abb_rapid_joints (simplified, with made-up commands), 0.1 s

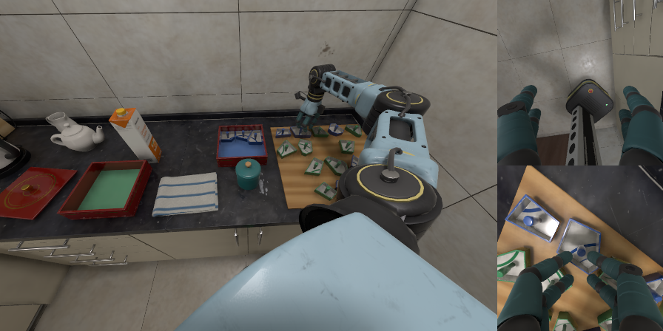R joints 72 80 -79 58 -89 83 -111, 412 -641 817, 0 0 -100, -2 -100 0, 19, tips 19 -18 131, 19 17 131, -19 17 131, -19 -17 131. L joints 115 109 -96 133 -84 108 -23, 289 406 940, 0 0 -100, 67 -74 0, 112, tips 19 66 131, 19 -66 131, -19 -66 131, -19 66 131. Torso joints 606. Base. Head -40 52. Camera 110 -49 1300, 47 -40 -78, -64 -77 0
T_ROB_R: MoveAbsJ [71.9,80.0,-78.6,57.9,-89.0,83.0,-111.2], v10, fine, tool0;
T_ROB_R: g_MoveTo 18.5;
T_ROB_R: Set_thumb [18.7,-17.6,131.3];
T_ROB_R: Set_index [18.6,17.2,131.4];
T_ROB_R: Set_middle [-18.6,17.4,131.0];
T_ROB_R: Set_ring [-18.6,-17.1,131.0];
T_ROB_L: MoveAbsJ [114.6,109.2,-96.3,133.2,-84.1,107.6,-22.5], v10, fine, tool0;
T_ROB_L: g_MoveTo 111.7;
T_ROB_L: Set_thumb [18.6,66.1,131.0];
T_ROB_L: Set_index [18.6,-66.1,131.0];
T_ROB_L: Set_middle [-18.6,-66.1,131.0];
T_ROB_L: Set_ring [-18.6,66.1,131.0];
Set_torso [605.8];
Set_base [0.0,0.0,0.0];
Set_head [-40.0,51.6];

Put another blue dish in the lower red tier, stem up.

T_ROB_R: MoveAbsJ [69.7,79.3,-79.3,56.6,-87.8,80.3,-112.1], v100, fine, tool0;
T_ROB_R: g_MoveTo 23.3;
T_ROB_R: Set_thumb [18.7,-19.9,131.2];
T_ROB_R: Set_index [18.6,19.7,131.4];
T_ROB_R: Set_middle [-18.6,19.1,131.0];
T_ROB_R: Set_ring [-18.6,-19.5,131.0];
